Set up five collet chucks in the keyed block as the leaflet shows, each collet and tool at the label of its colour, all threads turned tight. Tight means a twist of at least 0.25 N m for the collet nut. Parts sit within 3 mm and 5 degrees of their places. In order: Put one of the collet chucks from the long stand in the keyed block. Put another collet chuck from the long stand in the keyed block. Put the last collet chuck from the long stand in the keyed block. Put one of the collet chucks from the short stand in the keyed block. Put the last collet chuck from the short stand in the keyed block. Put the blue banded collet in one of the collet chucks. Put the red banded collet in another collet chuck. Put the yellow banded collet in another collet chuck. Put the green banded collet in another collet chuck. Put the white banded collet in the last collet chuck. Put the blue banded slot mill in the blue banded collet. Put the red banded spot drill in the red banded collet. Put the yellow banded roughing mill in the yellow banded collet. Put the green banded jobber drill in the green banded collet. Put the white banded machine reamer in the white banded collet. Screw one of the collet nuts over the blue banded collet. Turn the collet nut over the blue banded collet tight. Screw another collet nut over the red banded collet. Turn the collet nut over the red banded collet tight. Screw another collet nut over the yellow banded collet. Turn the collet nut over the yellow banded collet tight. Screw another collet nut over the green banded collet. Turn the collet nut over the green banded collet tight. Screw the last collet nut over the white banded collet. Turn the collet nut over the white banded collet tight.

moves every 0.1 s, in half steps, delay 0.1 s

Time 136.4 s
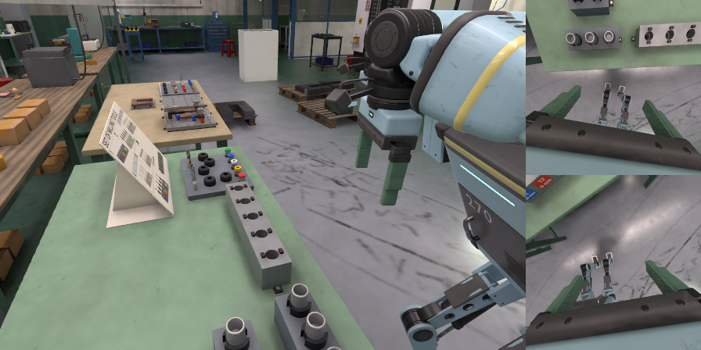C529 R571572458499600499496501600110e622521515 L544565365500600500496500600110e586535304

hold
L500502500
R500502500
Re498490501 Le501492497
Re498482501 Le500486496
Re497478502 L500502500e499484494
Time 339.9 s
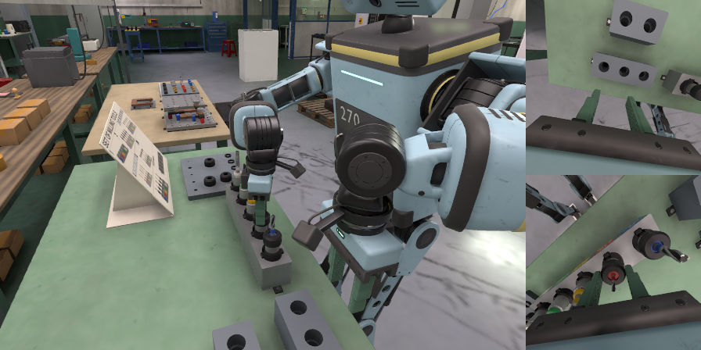C529 R499613405500600498489498401041e489571483 L528593332500600500469500595046e603535313

R500504500500524500500
R500504500502520499500
R502504499502516499500
R500500500500498500500
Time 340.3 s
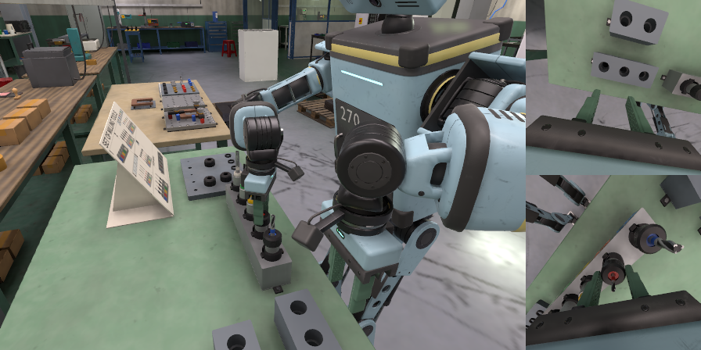C529 R499614405500600498474498403041e489572483 L528593332500600500469500595046e603535313

hold
hold
hold
hold
R499500498500500500515
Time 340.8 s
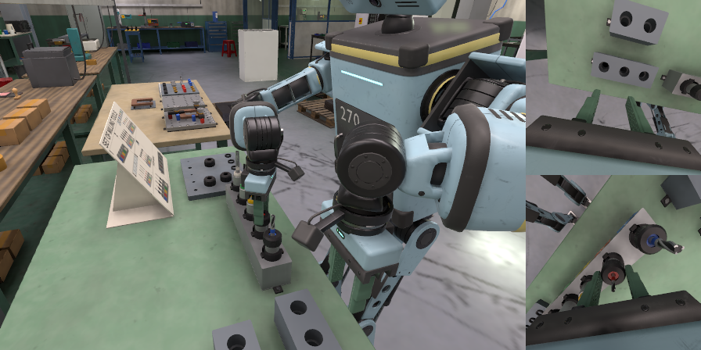C529 R499614405500600498476498403041e489572483 L528593332500600500469500595046e603535313

hold
R500500500
hold
hold
R500486500e494484501
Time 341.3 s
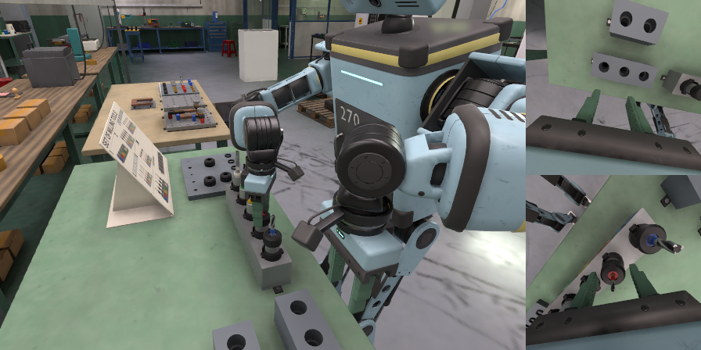C529 R499613405500600498476498403056e489572483 L528593332500600500469500595046e603535313

R500468500e487464501
R499444498500492500500e487452498
R498426501500482500500e483434498
R490424522500472500500e475424521
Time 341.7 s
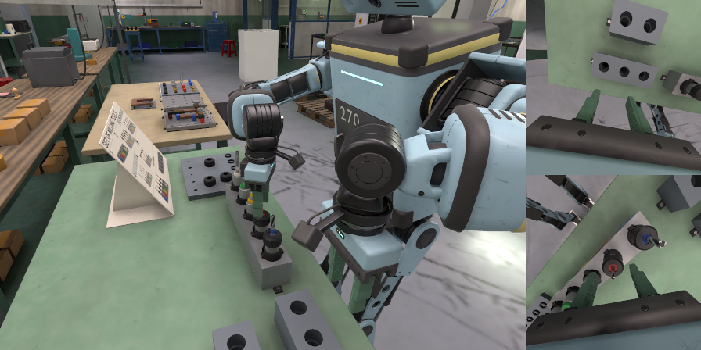C529 R499604405500600498481498402056e487565482 L528593332500600500469500595046e603535313

R480438553500464500500e470432552
R471458579499460498500e470458577
R466478593501458497500
R465490599502458499500
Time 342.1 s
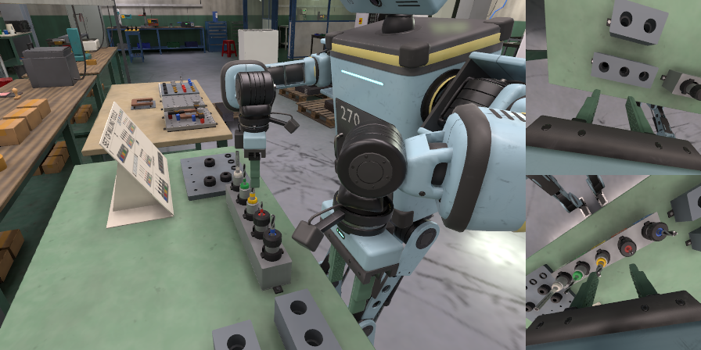C529 R495593416499600498505498400056e481551493 L528593332500600500469500595046e603534313

R465490599500458500500
R465492599500460500500
R465494599502460499500
R466498601502458499500
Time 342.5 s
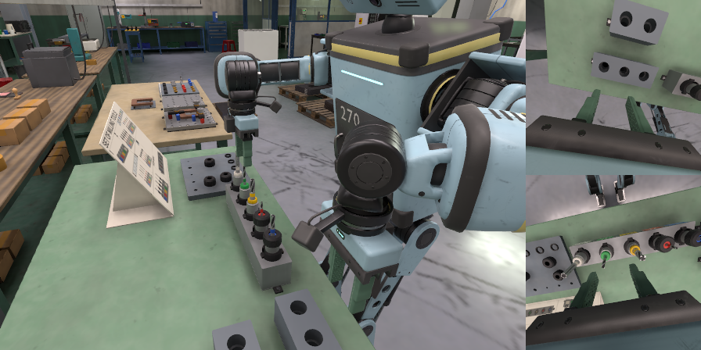C529 R487591438500600498536498407056e478551515 L528593332500600500469500595046e603535313

R464500602500458500500
R463500600501458502500
R465502599501458502500
R467518595502458499500
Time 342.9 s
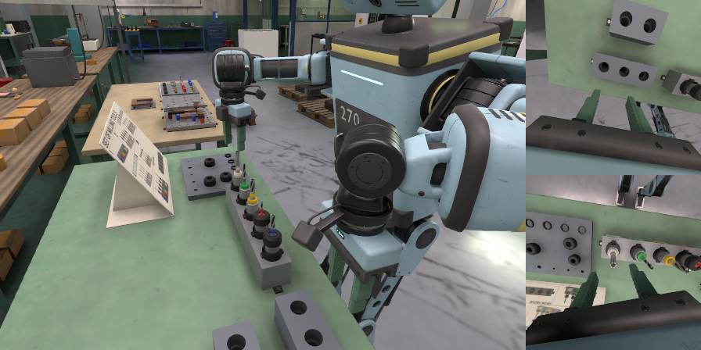C529 R478591463499600499567499426056e481551537 L528593332500600500469500595046e603535313

R469540590502458499500
R472562576500460500500
R476578562500460500500
R481588555501458502500
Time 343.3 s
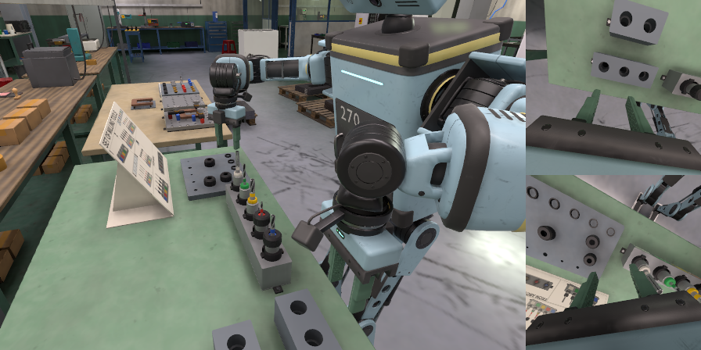C529 R471601481500600499587500450056e489554555 L528593332500600500469500595046e603535313

R482590552499458503500
R482588549498460501500
R484584544500462500500
R488568532501472502500
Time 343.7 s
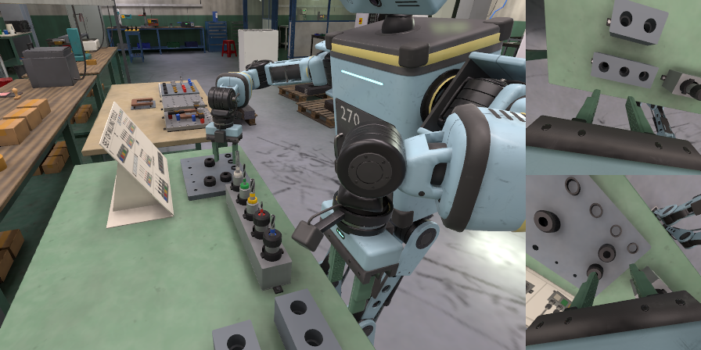C529 R466621492499600499598500479056e495560564 L528593332500600500469500595046e603535313

R494548517499486503500
R498526508500494500500
hold
hold
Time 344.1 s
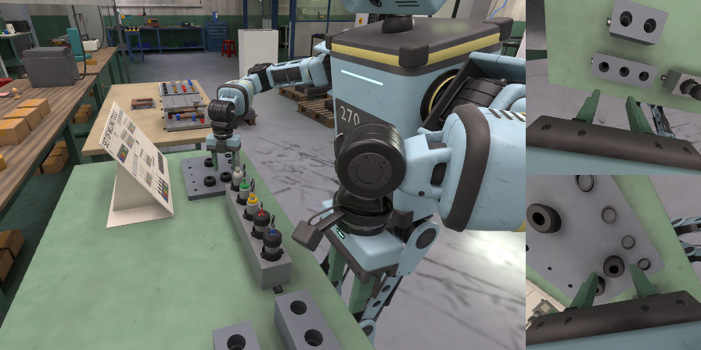C529 R465630495499600499600501490056e498563566 L528593332500600500469500595046e603535313

R502512499500506500500
R502524499500510500500
R502528499500508500500
R500526500501506502460
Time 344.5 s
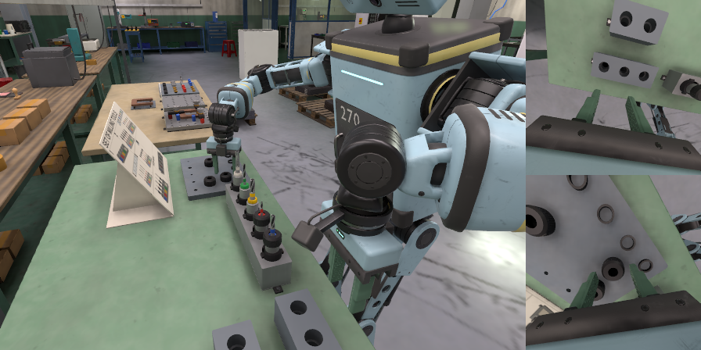C529 R465633495499600499599500486056e498564566 L528593332500600500469500595046e603535313

R500516500500502500460
R501504497500500500460
R500500500500500500460
R500496500
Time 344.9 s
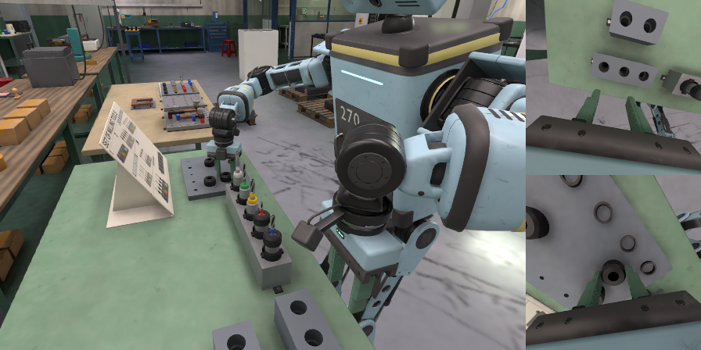C529 R465636495499600499599501484041e498566565 L528593332500600500469500595046e603535313

R500482500
R501462497500496500500
R503438489500474500500
R508420477500448500500
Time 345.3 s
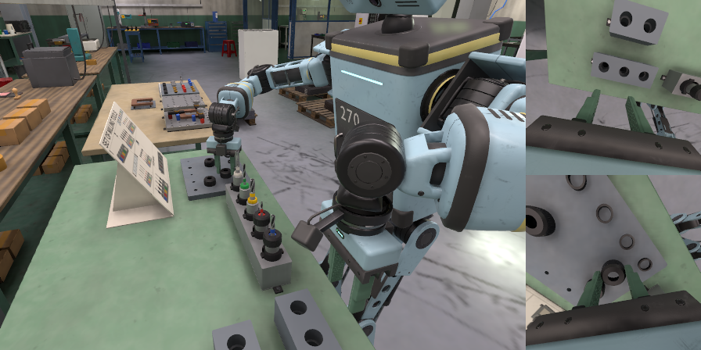C529 R466630495499600499599501488041e498564566 L528593332500600500469500595046e603535313

R513414462499428498500
R517414453499416498500
R518416451500412500500e469468467
R519418450502410499500e468466461
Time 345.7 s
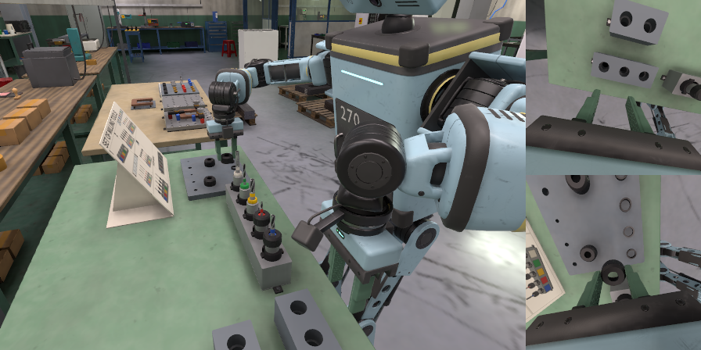C529 R469611487499600499590501544041e494559563 L528593332500600500469500595046e603535313

R518418448502410499500e469468458
R517418446499412498500e469468451
R522432439499412498500e469474442
R525444428500410500500e468478433
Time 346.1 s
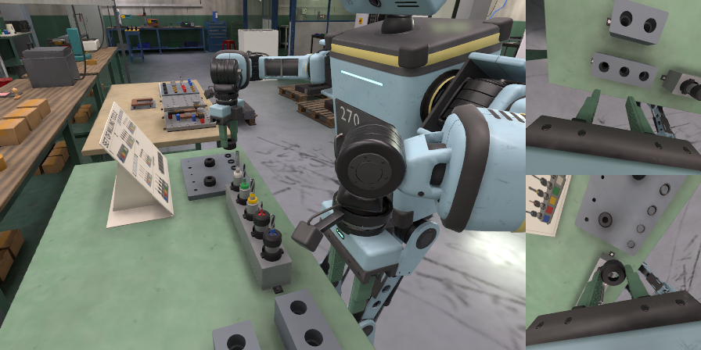C529 R473594475500600499542501591041e487551553 L528593332500600500469500595046e603535313

R529468419500410500500e470486420
R531490410500412500500e473494414
R532500408498412501500
R534504407498410501500
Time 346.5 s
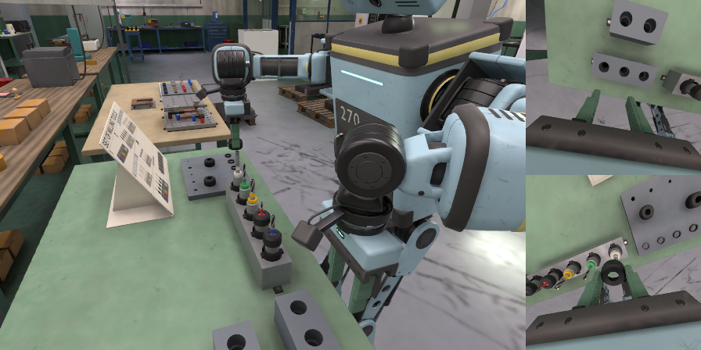C529 R480588456500600500474500597041e480548536 L528593332500600500469500595046e603535313

R534504407498410501500
R535504408498412501500
R533506409498414501500
R530508416498420501500
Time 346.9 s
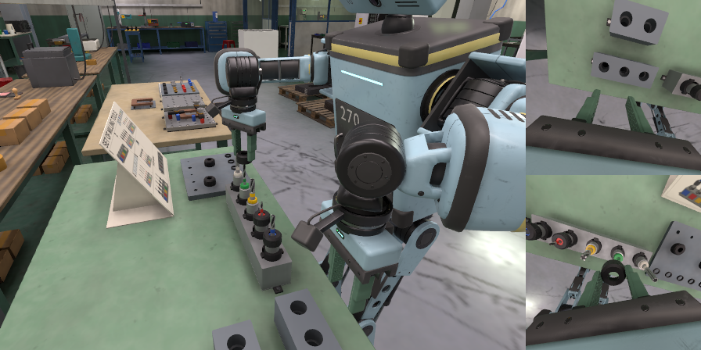C529 R488589436499600499419500558041e478548515 L528593332500600500469500595046e603535313

R521512437500444500500
R515516461500470500500
R506512483498488501500
hold
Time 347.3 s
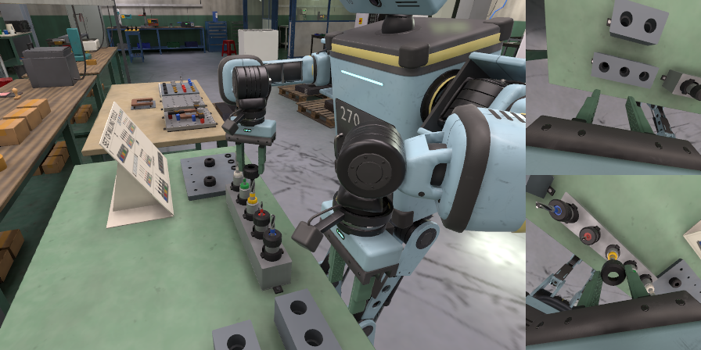C529 R493592424499600499403499525041e479549501 L528593332500600500469500595046e603535313

hold
hold
R503510501500496500500
R504524502502490499500
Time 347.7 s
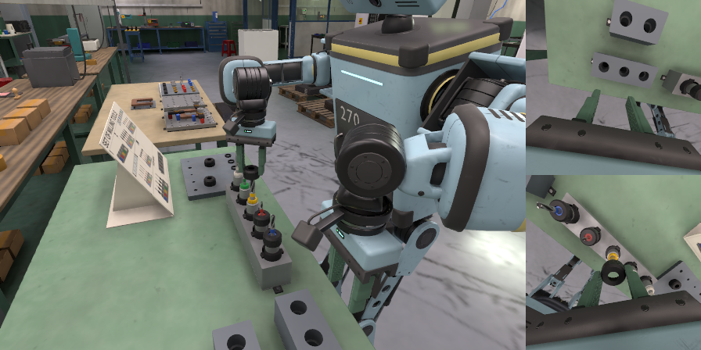C529 R493592424499600499403499525041e479549500 L528593332500600500469500595046e603535313

R502536503501486497500
R500542500499482498500
R500548500500478500500
R500552500500478500500
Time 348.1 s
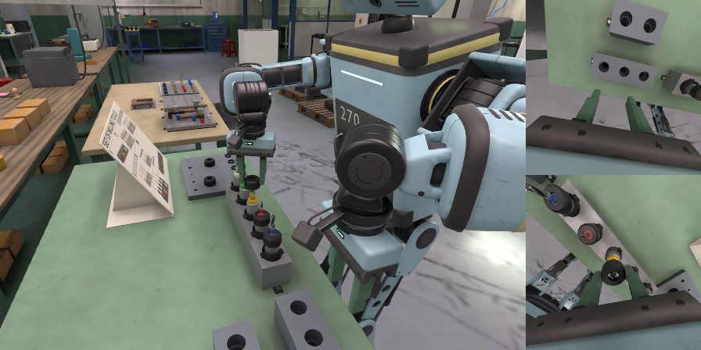C529 R493601424500600499401500512041e479553501 L528593332500600500469500595046e603535313

R500548500500486500500
R501542502
R500530500
R500520500500508500500
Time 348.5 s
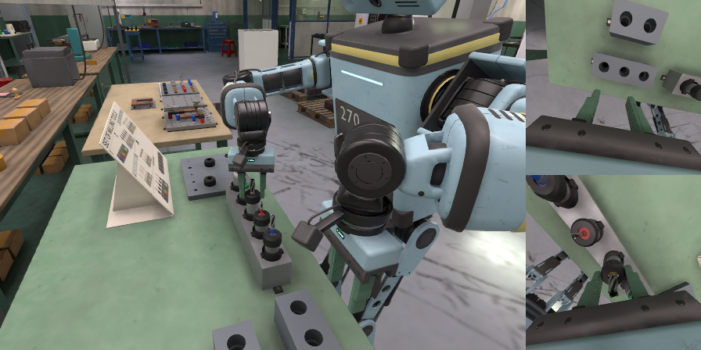C529 R493611424500600499400500504041e480559501 L528593332500600500469500595046e603535313

R500510500500548500500
R502502499500590500500
R500502500500610500500
R500502500500612500500
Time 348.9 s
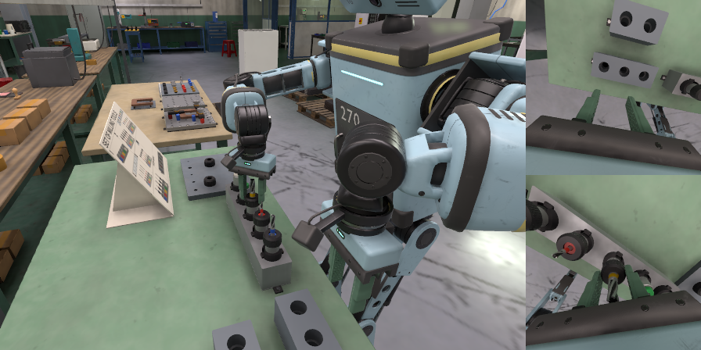C529 R493613424500600499413500548041e481561501 L528593332500600500469500595046e603535313

R501502502500614500500
R501502502502614499500
R501502502502614499500
R501502502500614500500
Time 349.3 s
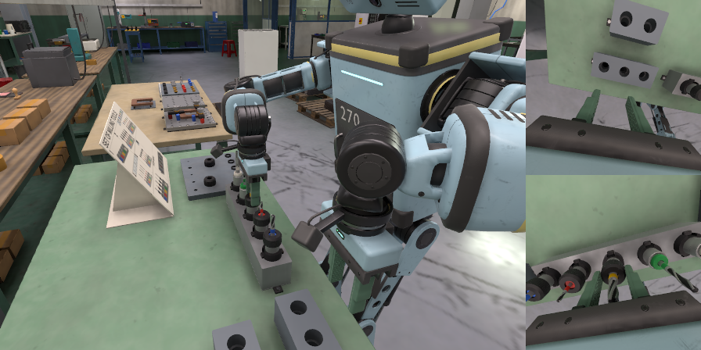C529 R493613424500600499481501598041e481564501 L528593332500600500469500595046e603535313

R501502502503612501500
R501502502502612499500
R501502502502614499500e508526498
R501502502502614499500
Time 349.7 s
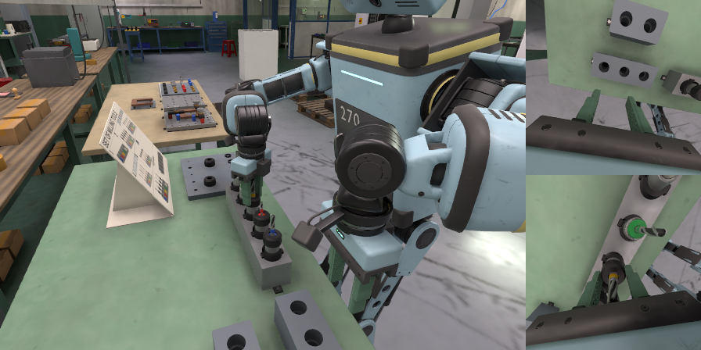C529 R493613424500600498562501578041e482568501 L528593332500600500469500595046e603535313

R501502502502614499500
R503502501502614499500
R503502501502612499500
R503502501502612499500e512530493
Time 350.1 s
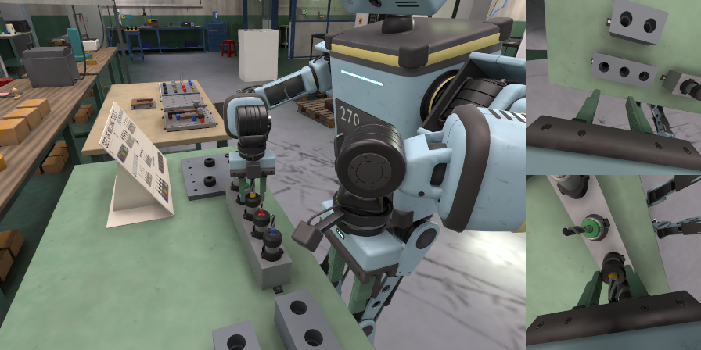C529 R493613424499600498600501502041e484573501 L528593332500600500469500595046e603535313

R504502502502614499500
R504502502502614499500
R503504501502614499500
R503504501502612499500
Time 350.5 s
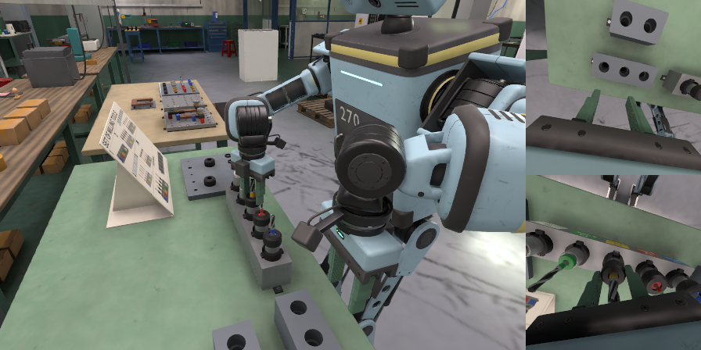C529 R493613424499600499574500433041e487579500 L528593332500600500469500595046e603535313

R503504501502612499500e522534490
R503504501502614499500
R503504501502614499500
R503504501502612499500e516522491
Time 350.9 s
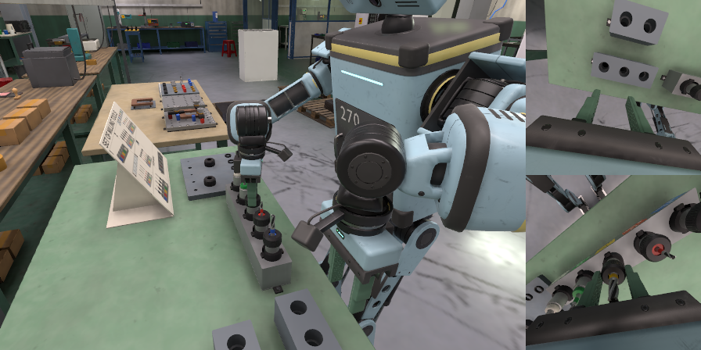C529 R493613424500600499485498401041e491585498 L528593332500600500469500595046e603535313

R503504501502612499500e507510496
R503504501502606499500e502504499
R503504501502566499500
R503504501502522499500
